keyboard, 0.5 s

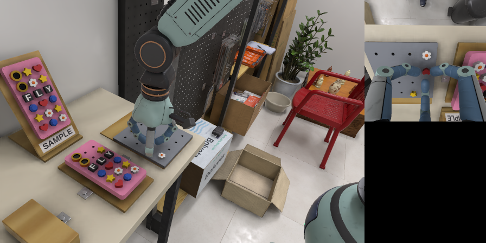R -15 437 463, 1 100 -1, -86 0 -51, 22, tips 0 -19 132, 17 9 133, -16 9 133. Base. Camera 464, 9 60 79, 99 -15 0

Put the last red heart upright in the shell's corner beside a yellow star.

> a2 f12 s2 x14 thumb 0 8 0 index -7 -3 1 middle 6 -4 0
